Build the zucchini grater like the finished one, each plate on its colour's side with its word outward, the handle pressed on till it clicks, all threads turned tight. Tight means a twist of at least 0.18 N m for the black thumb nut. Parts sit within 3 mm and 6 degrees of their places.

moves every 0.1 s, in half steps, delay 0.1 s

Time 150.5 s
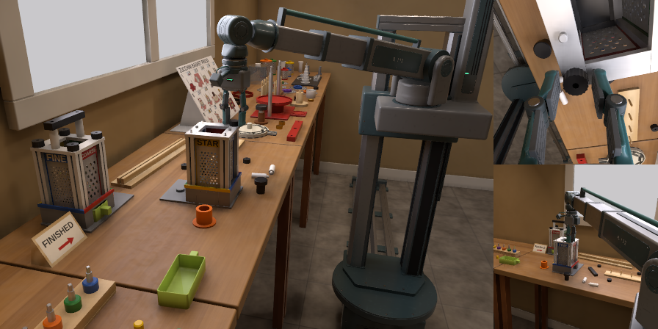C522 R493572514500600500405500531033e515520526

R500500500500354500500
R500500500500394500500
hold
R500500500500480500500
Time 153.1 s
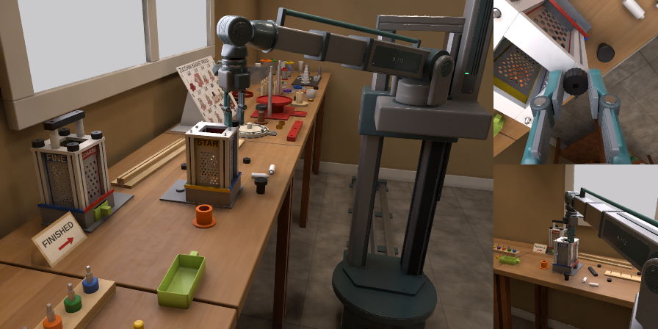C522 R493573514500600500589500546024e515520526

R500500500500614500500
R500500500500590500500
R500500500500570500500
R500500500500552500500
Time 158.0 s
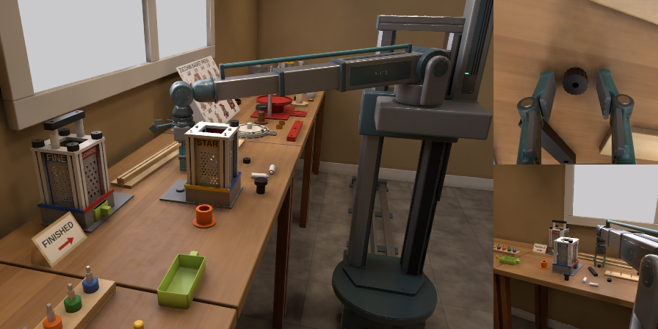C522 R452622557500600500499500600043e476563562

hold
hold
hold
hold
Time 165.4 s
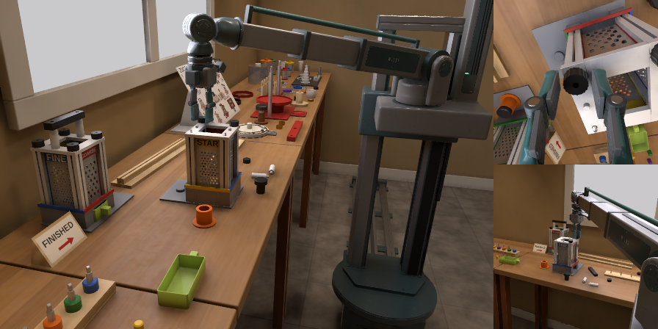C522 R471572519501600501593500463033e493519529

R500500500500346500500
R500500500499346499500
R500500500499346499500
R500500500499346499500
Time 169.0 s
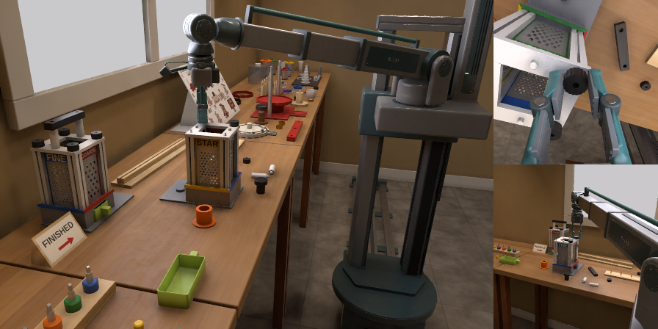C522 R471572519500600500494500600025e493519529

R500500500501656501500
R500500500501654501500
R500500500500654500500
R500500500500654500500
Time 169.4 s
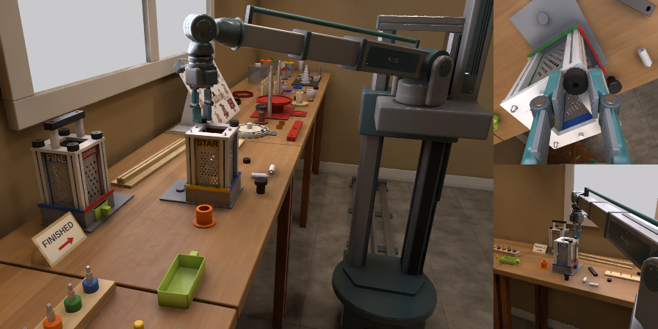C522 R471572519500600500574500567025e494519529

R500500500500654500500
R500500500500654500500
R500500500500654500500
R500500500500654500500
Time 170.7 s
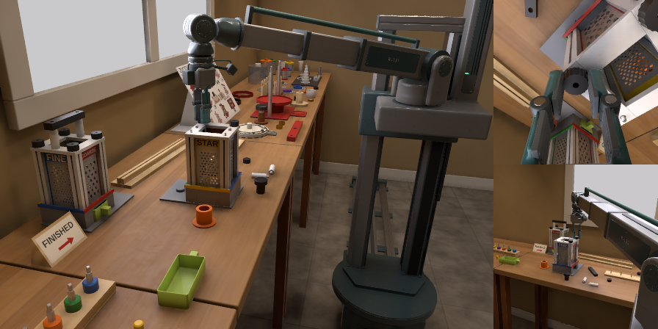C522 R471572519500600500557500418025e493519529

R500500500500444500500
R500500500500398500500
R500500500500364500500
R500500500500350500500
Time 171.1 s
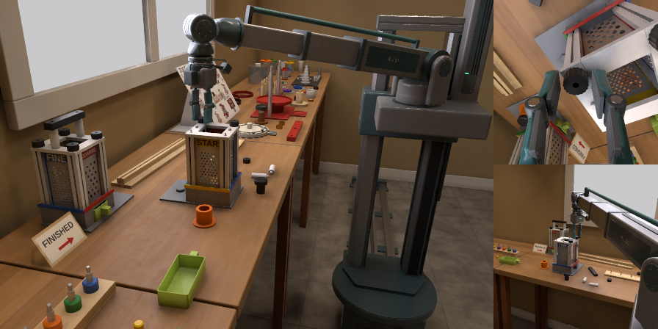C522 R471572519500600500583500444033e493519529

R500500500500346500500
R500500500500346500500
R500500500500346500500
R500500500500346500500
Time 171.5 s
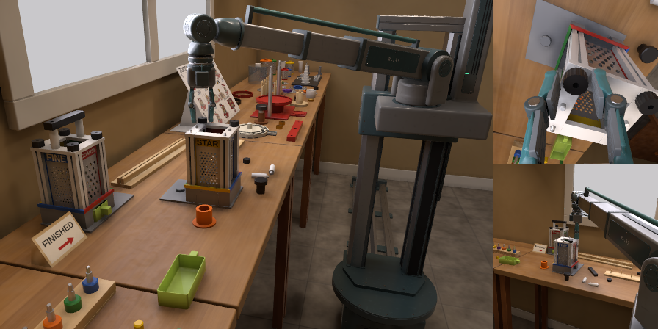C522 R471572519500600500596500529033e494519529

R500500500500346500500
R500500500501346499500
R500500500501346499500
R500500500501346499500
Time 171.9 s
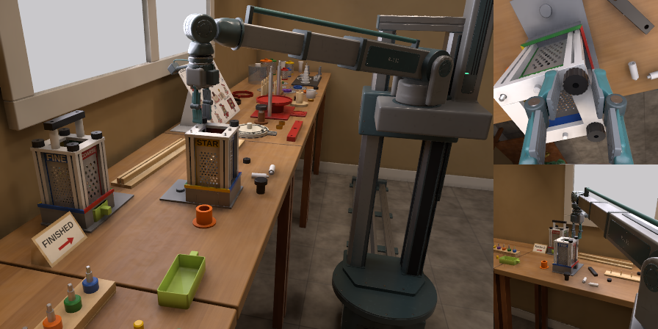C522 R471572519500600501537500593033e494519529

R500500500499346499500
R500500500499346499500
R500500500499346499500
R500500500500346500500
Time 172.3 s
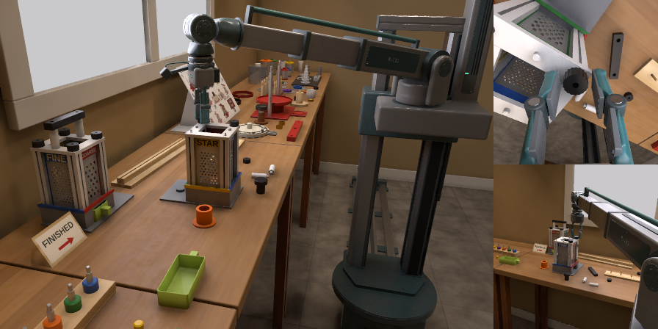C522 R471572519500600500451500587033e493519529

R500500500500346500500
R500500500500346500500
R500500500500346500500
R500500500500346500500
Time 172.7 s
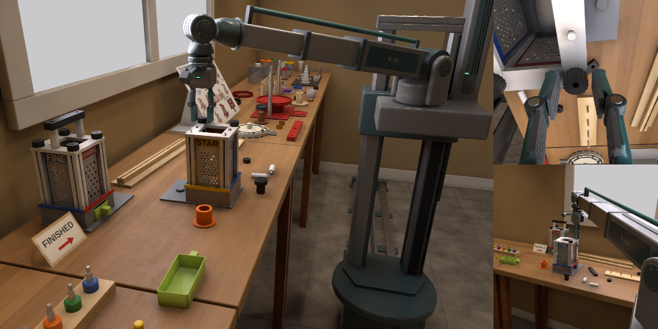C522 R471572519500600500401500516033e493519529

R500500500499346499500
R500500500499346499500
R500500500499346499500
R500500500500354500489
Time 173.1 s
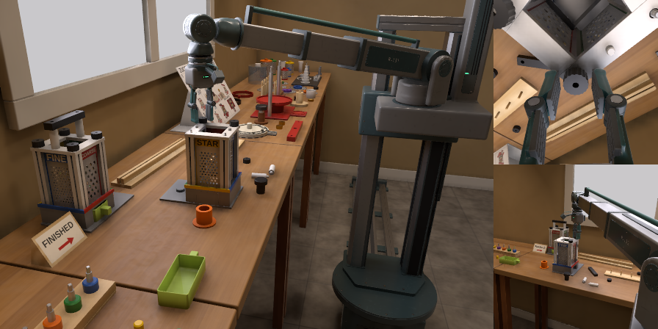C522 R471572519501600500426500433033e493519529

R500500500500398500500
R500500500500458500500
R500500500500538500500
R500500500500598500500
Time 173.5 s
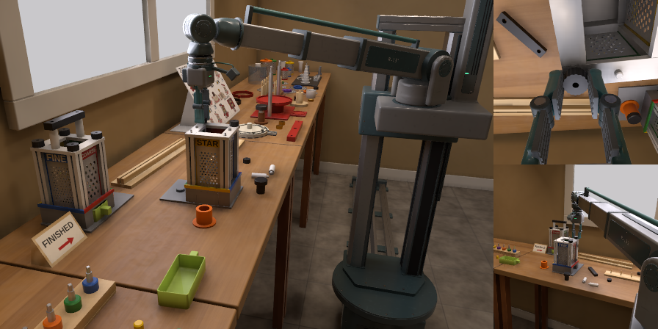C522 R471572519501600500469501405024e493519529

R500500500501636501500
R500500500501650501497
R500500500501654501500
R500500500500654500500
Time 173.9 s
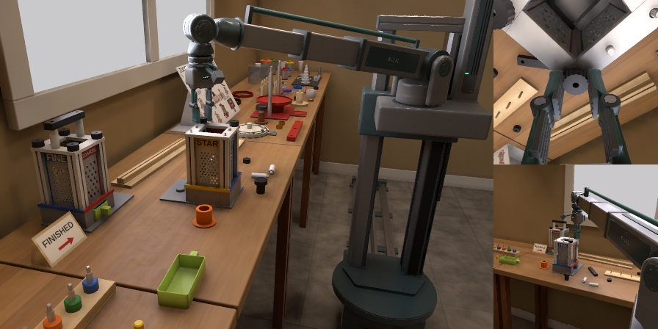C522 R471572519500600501413500452024e493519529

R500500500500654500500
R500500500500654500500
R500500500501654501500
R500500500501654501500
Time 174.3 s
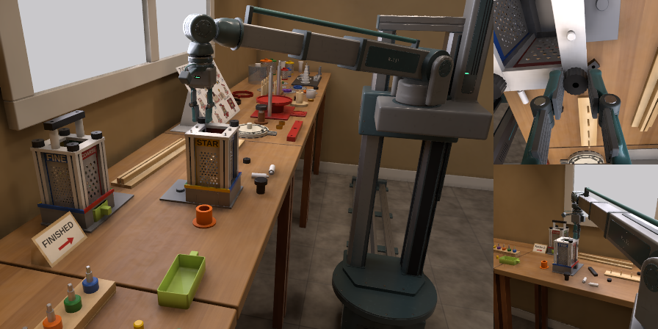C522 R471572519500600500407500538024e493519529

R500500500501654501500
R500500500500654500500
R500500500500654500500
R500500500500654500500
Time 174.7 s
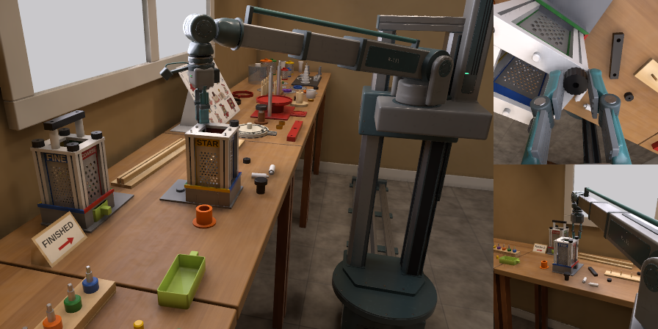C522 R471572519500600500472500596024e493519529

R500500500501656501500
R500500500501656501500
R500500500501654501500
R500500500500654500500
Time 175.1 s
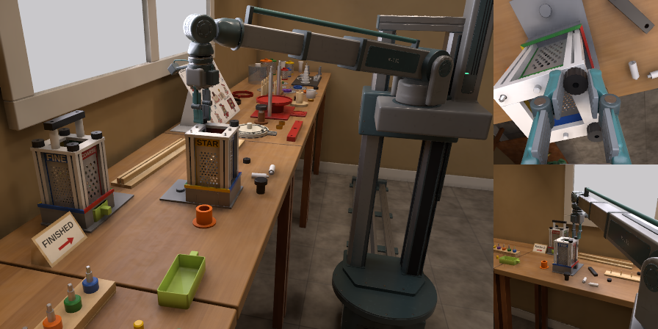C522 R471572519500600500558500582024e493519529

R500500500500654500500
R500500500500654500500
R500500500500654500500
R500500500500654500500
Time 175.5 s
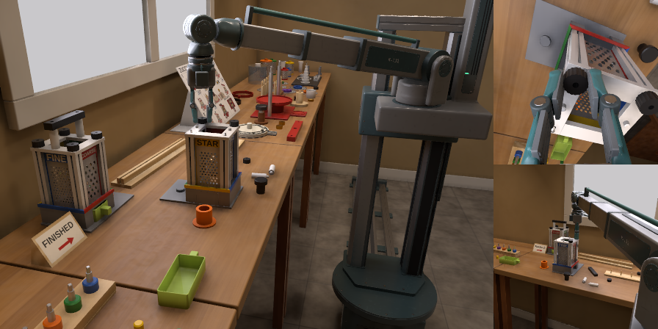C522 R471572519500600500600500506024e493519529

R500500500500654500500
R500500500500646500509
R500500500500602500500
R500500500500542500500
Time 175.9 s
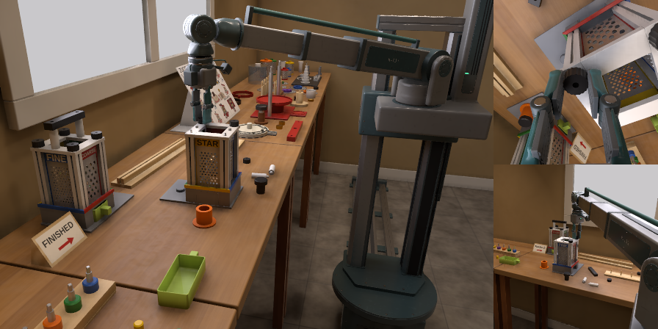C522 R471572519500600500569500428025e493519529

R500500500500464500500
R500500500500402500500
R500500500500364500500
R500500500500350500500
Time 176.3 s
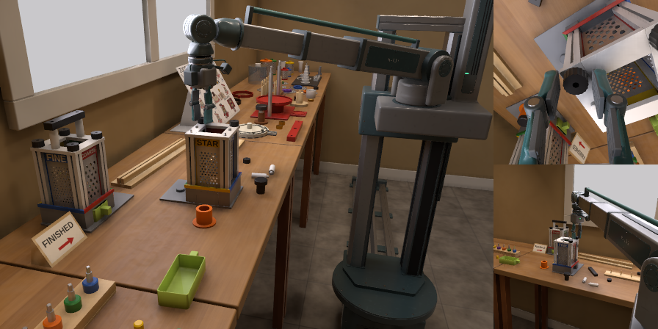C522 R471572519500600500583500444033e493519529

R500500500500346500500
R500500500500346500500
R500500500500346500500
R500500500500346500500
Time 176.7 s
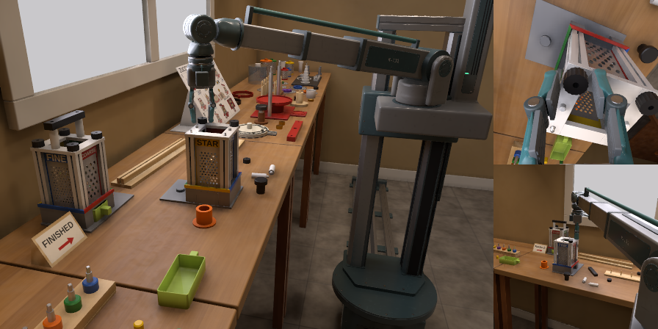C522 R471572519500600500596500529033e493519529

R500500500500346500500
R500500500500346500500
R500500500500346500500
R500500500500346500500
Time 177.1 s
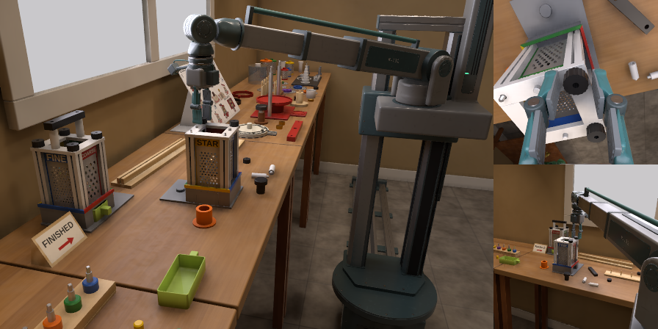C522 R471572519500600500538500593033e494519529

R500500500501346499500
R500500500501346499500
R500500500501346499500
R500500500499346499500
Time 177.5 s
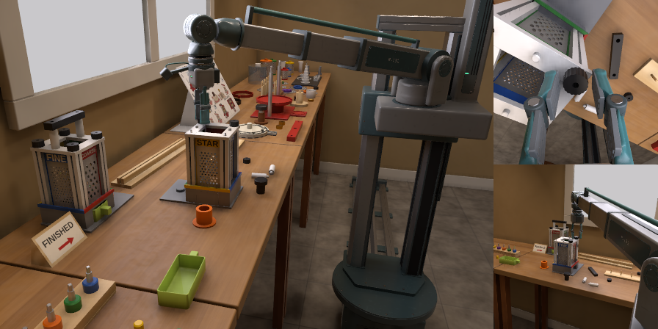C522 R471572519500600501451499587033e494519529

R500500500499346499500
R500500500499346499500
R500500500500346500500
R500500500500346500500
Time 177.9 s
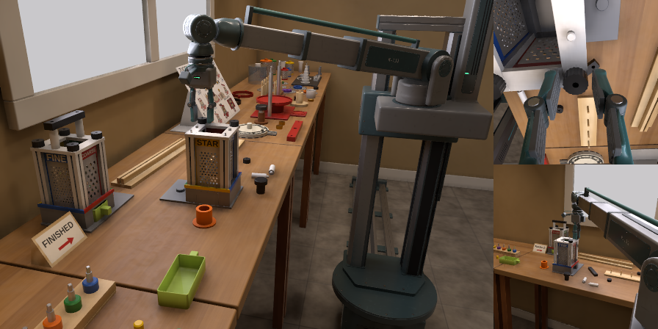C522 R471572519500600500401500516033e493519529

R500500500500346500500
R500500500500354500500
R500500500500394500500
hold
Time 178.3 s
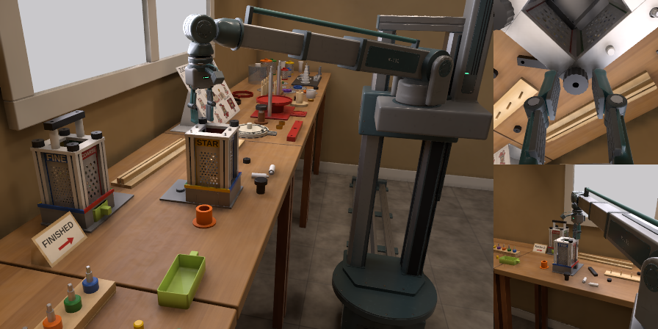C522 R471572519500600501424500435033e493519529

hold
hold
hold
R500500500500504500485
R500500500500514500500
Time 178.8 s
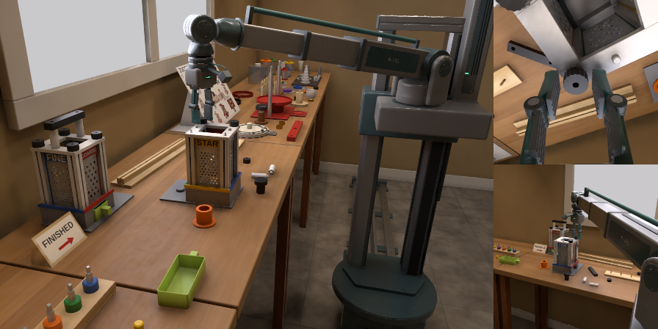C522 R471572519500600501435500424033e494519529

R500502500500556500500
R500502500500600500500
R500502500500632500500
R500502500500646500500
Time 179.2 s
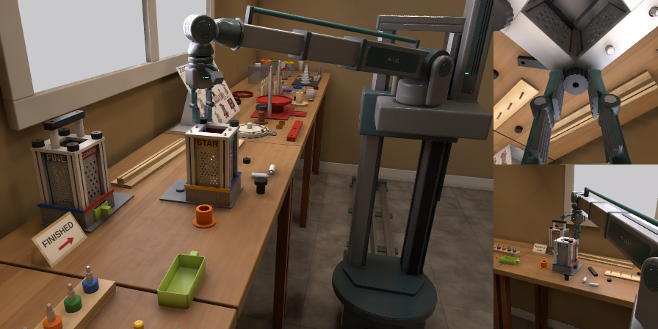C522 R471572519500600501412500452024e493519529

R500502500500650500493
R500502500500650500504
R500502500500650500500
R500502500500650500500
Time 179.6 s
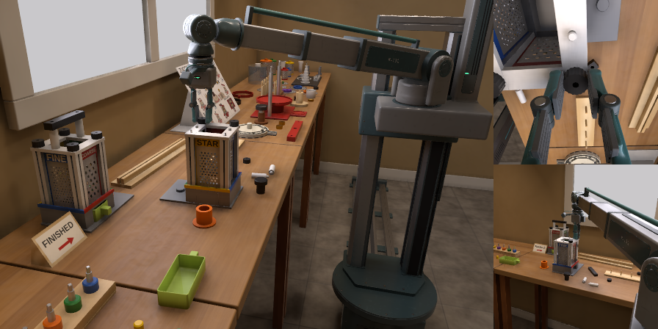C522 R471572519500600500406500535024e493519529

R500502500501650501500
R500502500501650501500
R500502500501650501500
R500502500500650500500
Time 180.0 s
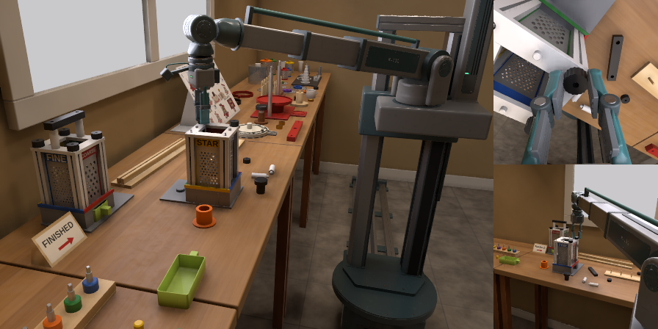C522 R471572519500600500467500594024e493519529

R500502500500650500500
R500502500500650500500
R500502500500650500500
R500502500500650500500
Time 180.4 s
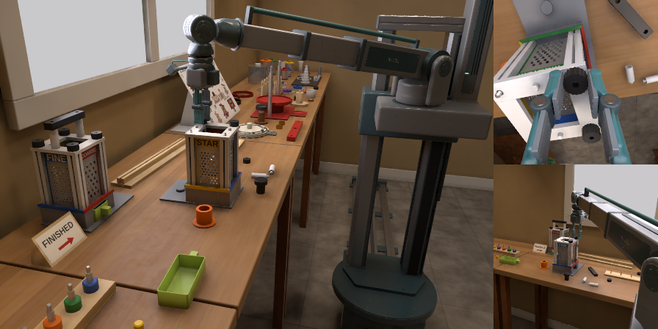C522 R471572519500600500551500586024e493519529

R500502500501650499500
R500502500501648499500
R500502500501634499500
R500502500501614499500
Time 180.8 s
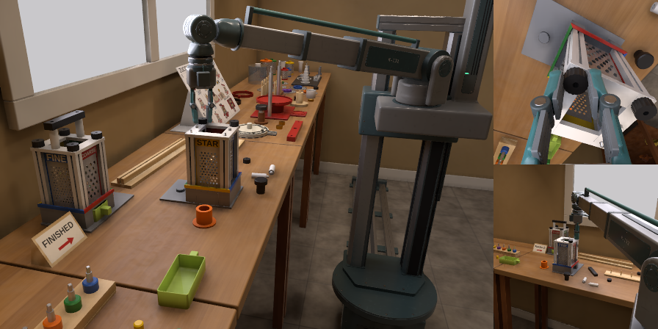C522 R471572519500600500599500517024e493519529

R500502500501590499500
R500502500500570500500
R500500500500552500500
R500500500500540500500
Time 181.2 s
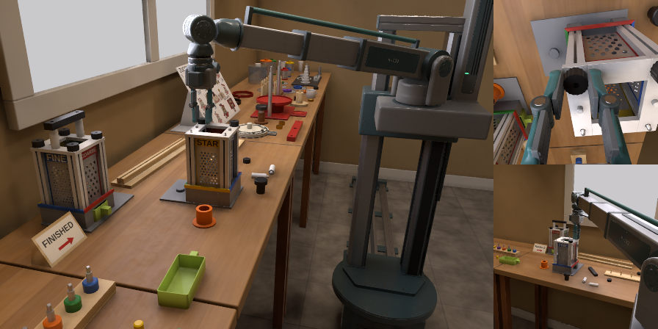C522 R471572519500600500594500467024e493519529

R500500500500526500500
hold
hold
hold
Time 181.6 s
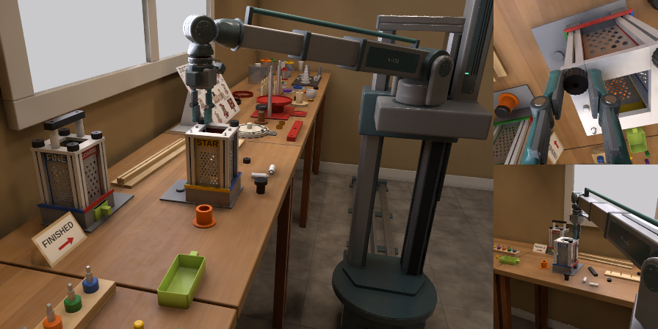C522 R471572519500600500589500454025e493519529

R500500500500502500513
hold
hold
hold
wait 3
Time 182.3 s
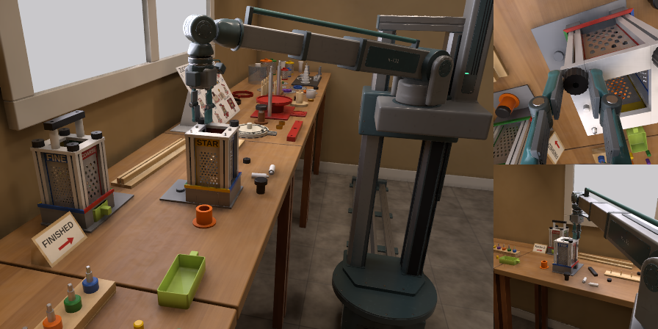C522 R471572519500600500589500454031e493519529

hold
R500498500
R500480500
R501464501500498500504
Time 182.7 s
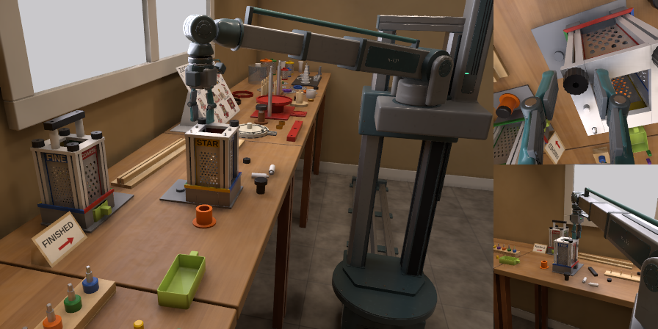C522 R471572519500600500588500453038e493519529

R505464514500486500500
R512476530500468500500
R523496555500444500500
R533510573500424500500
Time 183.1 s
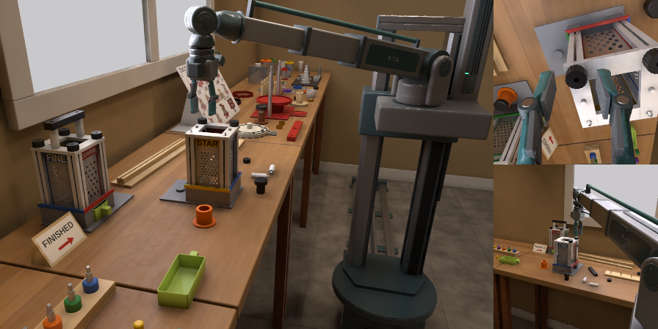C522 R472567522500600500593500463042e494515531

R541526588500410500500
R545538595500402500500
R547554595500398500500
R552564591500394500500
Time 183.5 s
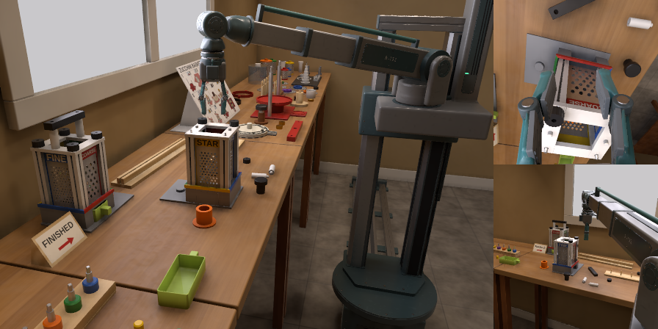C522 R479571536500600500599500514042e501518543

R555574586500394500500
R554580581500394500500
R554584578500396500500
R552588577501396501500
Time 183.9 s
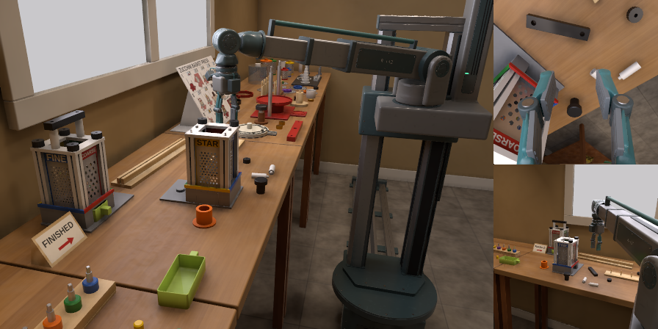C522 R488584551500600500573500568042e510528557

R552588574501394501500
R553588571501396501500
R547582565500402500500
R542572557500410500500
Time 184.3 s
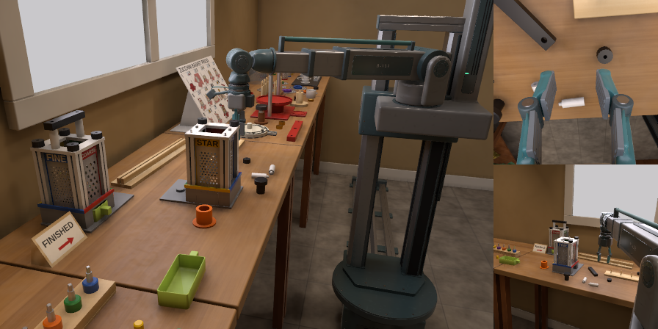C522 R496599564500600500521500598042e520541568

R532560546500424500500
R526552536500440500500
R516544523500462500500
R508540512
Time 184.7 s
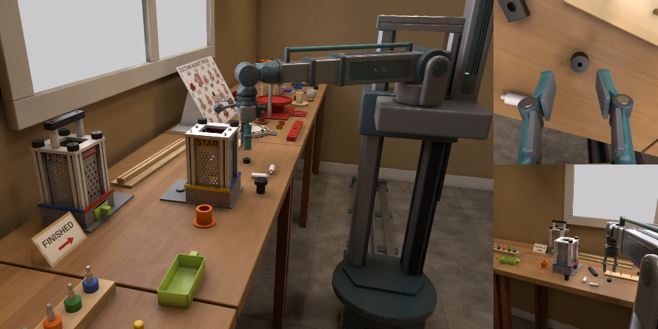C522 R502610571500600499478501598042e526551576

R503526503
hold
hold
hold
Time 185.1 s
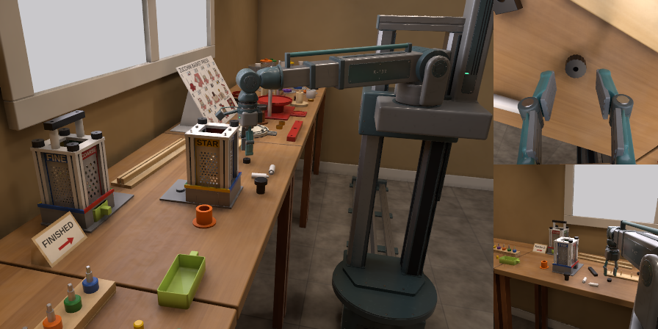C522 R502614572500600500473500596042e527555577

R500518500
R500536500
R500546500
R499542499
R500528500
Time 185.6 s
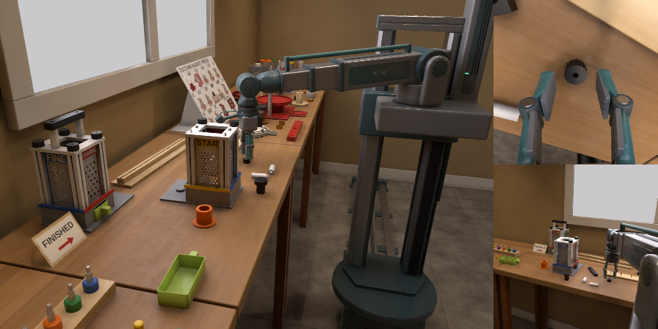C522 R502618572500600500473500596042e527559577

hold
hold
R500500500503500500477
hold
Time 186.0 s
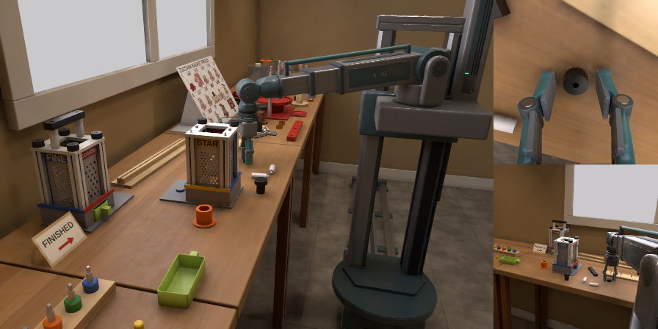C522 R502622572500600500473500596042e527562577

hold
R500500500500500500500
hold
hold
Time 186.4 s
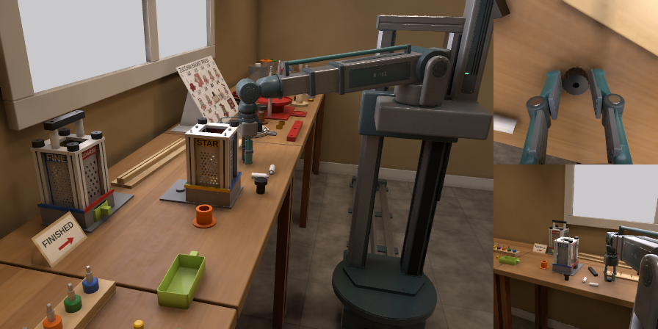C522 R502622572500600501473499596025e527562577

hold
R500500500500500500493
R500500500500500500504
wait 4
R499482496500494500500
R498462489500486500500
R491434473500464500500
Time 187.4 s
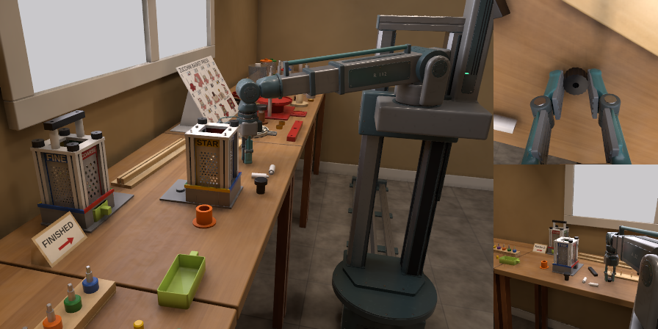C522 R502621572500600501473499596024e527562577

R485416454500442500500
R478396436500418500500
R475382420500402500500
R474372413499394499500
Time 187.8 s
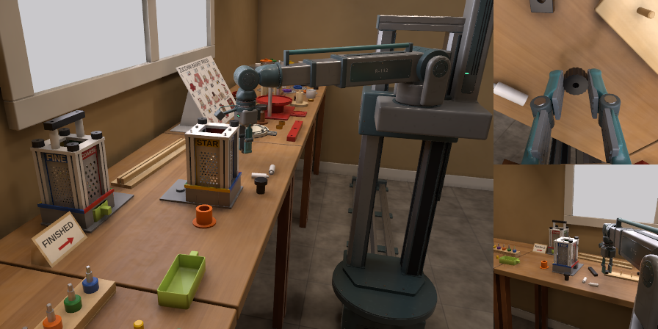C522 R500608566500600501447499585024e525551571

R471368407499392499500
R468368404499392499500
R467370400500390500500
R464376397500390500500
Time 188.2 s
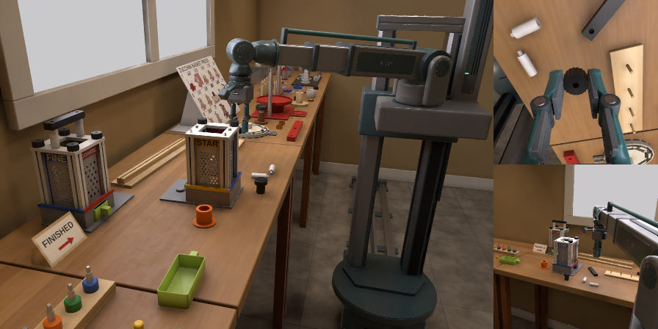C522 R496586551500600500407500538024e519532558

R460384392500390500500
R450402385500390500500
R439422376500390500500
R428452370500390500500
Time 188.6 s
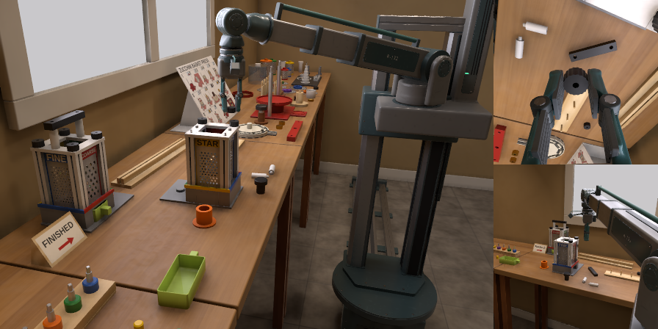C522 R489566533500600500403500475024e512515542

R419480368499390499500
R417508378499394499500
R419524389497402500500
R433530410499418501500
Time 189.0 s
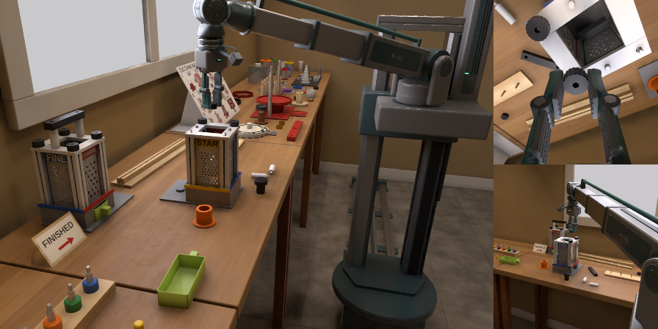C522 R477561511500600500438500422024e498509522

R447530432499436501500
R469534458499460501500
R484534480500480500500
R495526494
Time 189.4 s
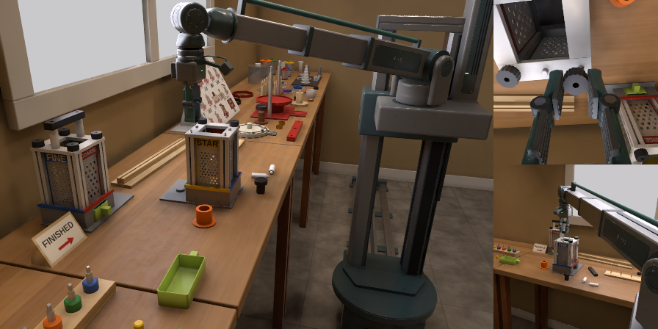C522 R467566498500600500474500403024e488514510

hold
hold
hold
hold
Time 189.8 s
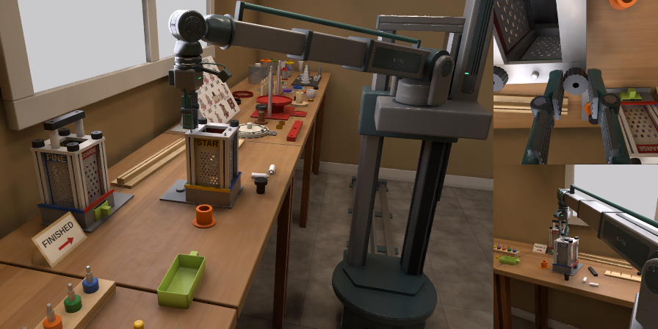C522 R466569497500600500477500403024e488516509

R500502500
R500504500
R500508500
R500510500
R500512500
R500512500
